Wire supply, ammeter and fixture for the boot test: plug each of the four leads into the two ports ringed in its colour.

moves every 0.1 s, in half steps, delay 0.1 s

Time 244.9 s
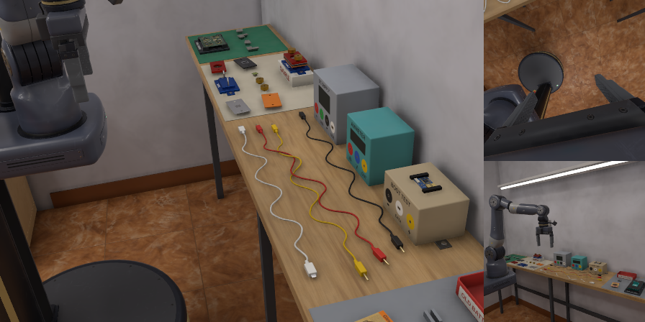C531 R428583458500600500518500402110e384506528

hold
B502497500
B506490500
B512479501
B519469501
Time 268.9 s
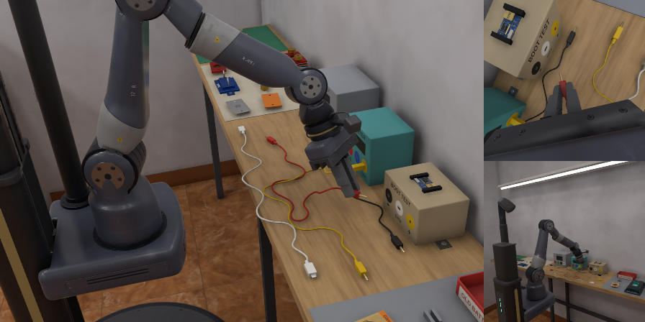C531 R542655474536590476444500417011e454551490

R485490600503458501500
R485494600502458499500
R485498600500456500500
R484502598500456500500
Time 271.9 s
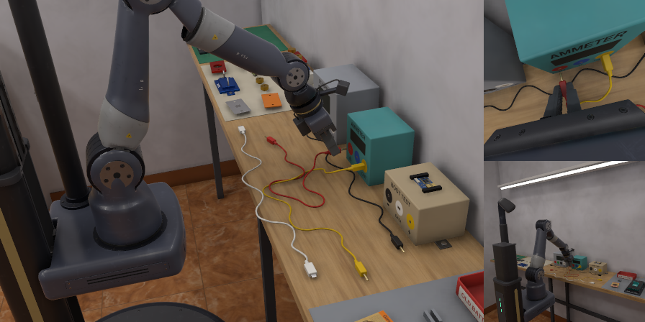C531 R541659520542590509520500402011e454551499

R511500502
R509498501
hold
R504498499
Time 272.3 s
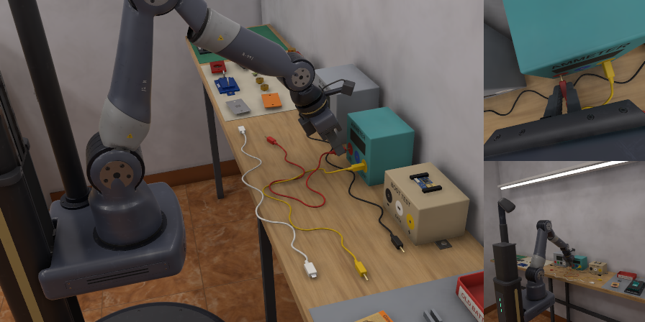C531 R544659521542590509520500402011e456552499

hold
hold
R506498500
R511498502
R518498502
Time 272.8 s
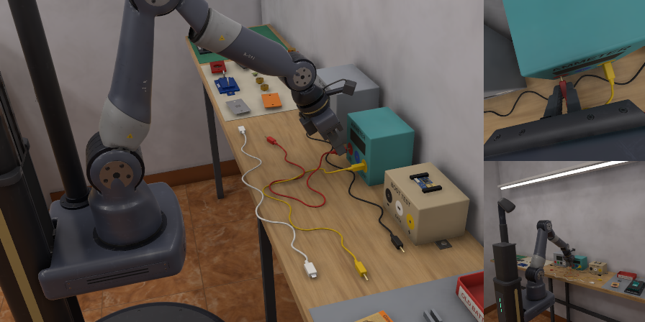C531 R545659521542590509520500402011e456552499

R520498503
R523500504
R520500503500500496500
hold
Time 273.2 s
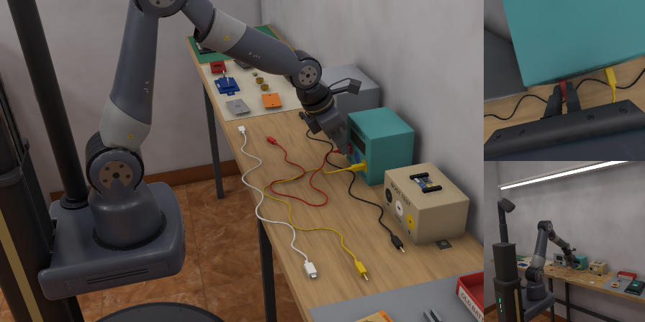C531 R546659521541591508520500402011e458553500

R520500501
hold
hold
R506500500
R497500499501500497500
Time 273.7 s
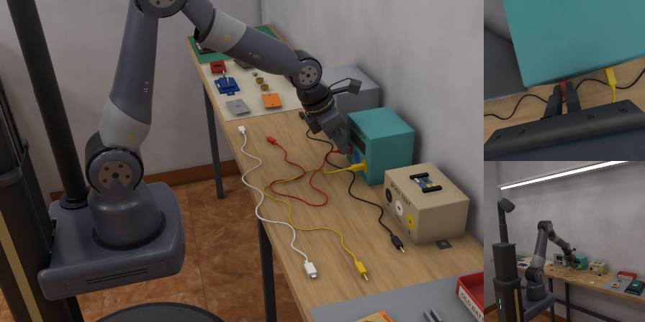C531 R546659521540591509521500402011e459553500

R495500498
hold
hold
R497500499500500500513
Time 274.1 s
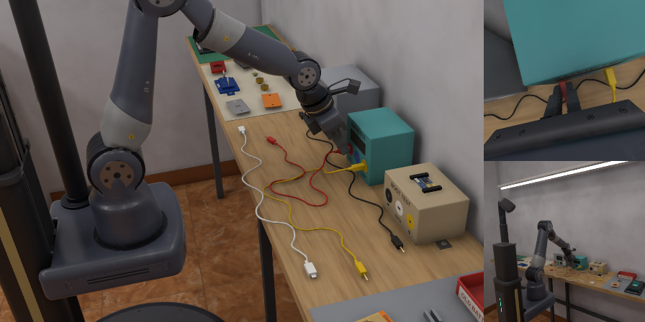C531 R546659521541591509521500402011e458553500

hold
hold
hold
R497492497
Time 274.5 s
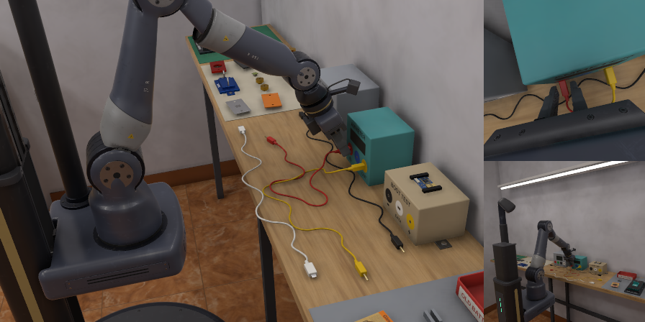C531 R546659521541591509521500402024e458553500

R492484497500498500500
R485470499498494501500
R479458506499486503500
R476458520497478510500
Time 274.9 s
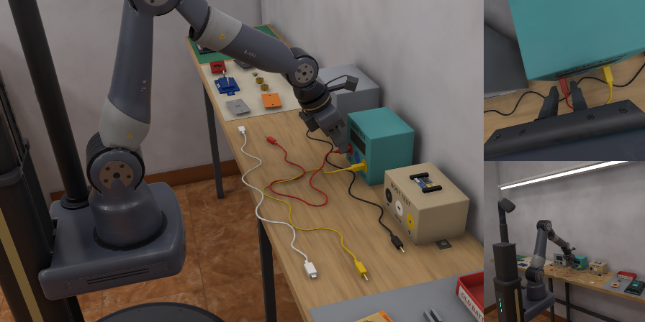C531 R544656521541591509523500403024e455551499

R475470542496470517500
R478484560491462521500
R478492571488454524500
R479498574486454525500
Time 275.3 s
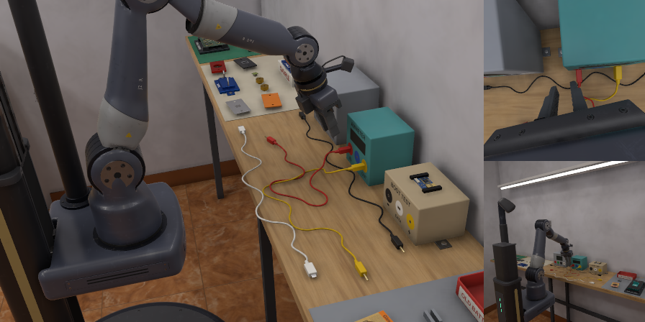C531 R539649529529595513544499410024e453551500

R480498576483454524500
R478496577481454522500
R477496575480454521500
R479498574477456519500
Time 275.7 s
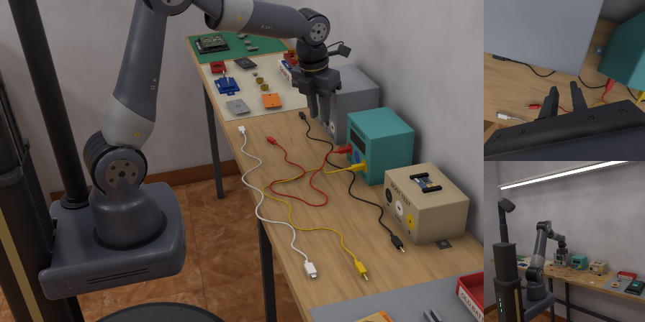C531 R535649546507600507572499431024e461555509

R479498574476456516500
R479496574475454514500
R479496574475454512500
R480498572474456510500
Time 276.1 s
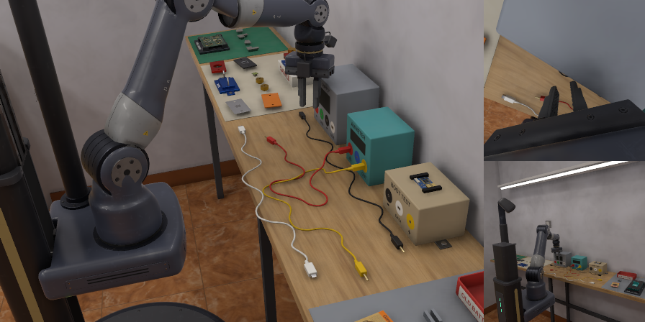C531 R530648563495599489591500459024e467563523

R480500570474456506500
R486510563480460503500
R494524552487466501500
R504534537494472500500
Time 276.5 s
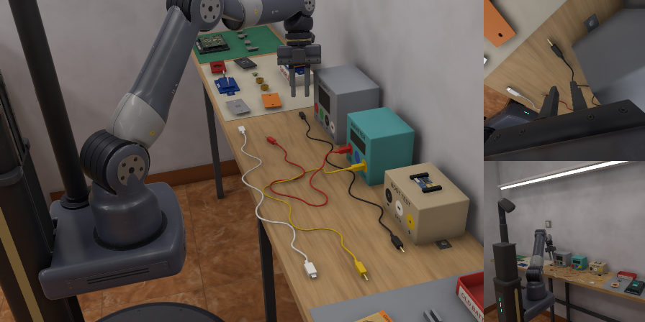C531 R527649578497595469600500491024e470574538

R506538532498476501500
R507536523500482500500
R505526513502488499500
R502514506
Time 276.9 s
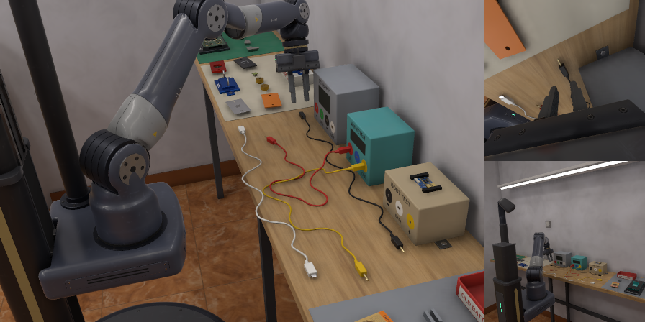C531 R528657586503594466600500509024e471580545

hold
R500498500500500500500
hold
hold
